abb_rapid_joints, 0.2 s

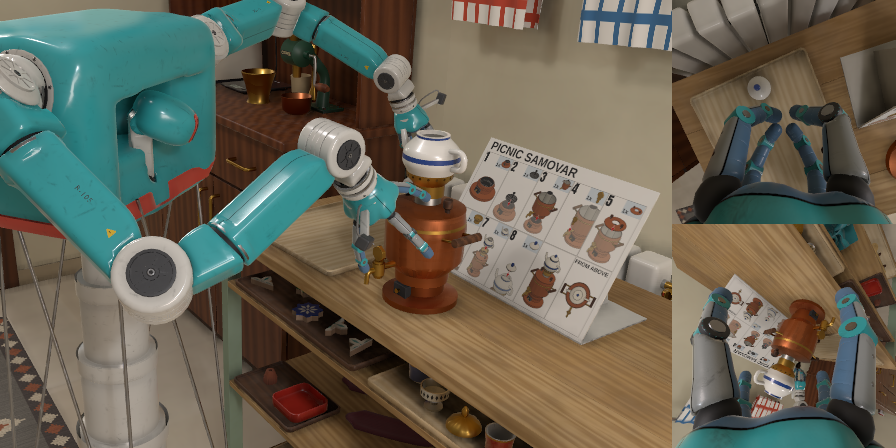R joints 48 17 -32 98 -129 80 95, 508 8 248, 31 60 -74, -82 56 11, 126, tips 0 -73 123, 72 0 123, 0 72 123, -72 0 123. L joints 39 100 -64 91 -100 44 2, 425 668 188, 35 26 -90, 92 -24 29, 16, tips 0 17 121, 12 0 120, 0 -12 120, -12 0 120. Torso joints 483. Base. Camera 734 -1048 675, -27 89 -36, 95 30 4
T_ROB_R: MoveAbsJ [48.5,17.4,-31.9,98.2,-128.7,79.6,94.9], vmax, fine, tool0;
T_ROB_R: g_MoveTo 126.1;
T_ROB_R: Set_thumb [0.0,-72.6,123.2];
T_ROB_R: Set_index [72.4,0.0,123.3];
T_ROB_R: Set_middle [0.0,72.4,123.3];
T_ROB_R: Set_ring [-72.4,0.0,123.3];
T_ROB_L: MoveAbsJ [39.4,99.8,-64.3,91.2,-100.1,44.2,2.4], vmax, fine, tool0;
T_ROB_L: g_MoveTo 16.3;
T_ROB_L: Set_thumb [0.0,17.3,121.1];
T_ROB_L: Set_index [12.3,0.0,119.9];
T_ROB_L: Set_middle [0.0,-12.4,119.7];
T_ROB_L: Set_ring [-12.2,0.0,119.8];
Set_torso [483.4];
Set_base [0.0,0.0,0.0];

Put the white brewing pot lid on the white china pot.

T_ROB_R: MoveAbsJ [48.6,17.5,-31.9,98.2,-128.6,79.7,95.0], vmax, fine, tool0;
T_ROB_L: MoveAbsJ [39.8,94.8,-67.2,81.7,-101.2,43.1,6.5], vmax, fine, tool0;
T_ROB_L: g_MoveTo 27.6;
T_ROB_L: Set_thumb [0.0,20.8,123.4];
T_ROB_L: Set_index [20.4,0.0,123.3];
T_ROB_L: Set_middle [0.0,-20.5,123.2];
T_ROB_L: Set_ring [-20.8,0.0,123.2];
Set_base [-0.2,0.0,0.0];
